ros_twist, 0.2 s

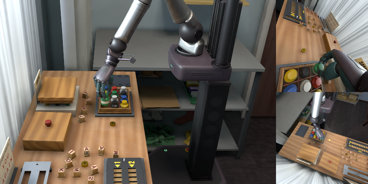R 473 175 897, 0 0 -100, 61 79 0, 18, tips 16 31 124, 24 64 125, 7 65 125, -10 42 56, -22 42 51. Base. Camera 465 1538 1693, -9 -86 -50, -100 8 5

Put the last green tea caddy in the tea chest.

twist: {linear: {x: 0.001, y: -0.004, z: -0.013}, angular: {x: 0.04, y: -0.01, z: 0.05}}
gripper: {position: 0.003}
thumb: {thumb_x: 0.000, thumb_y: 0.000, thumb_z: 0.000}
index: {index_x: 0.000, index_y: 0.000, index_z: 0.000}
middle: {middle_x: 0.000, middle_y: 0.000, middle_z: 0.000}
ring: {ring_x: 0.000, ring_y: 0.000, ring_z: 0.000}
little: {little_x: 0.000, little_y: 0.000, little_z: 0.000}
cmd_vel: {linear: {x: 0.000, y: 0.000}, angular: {z: 0.00}}
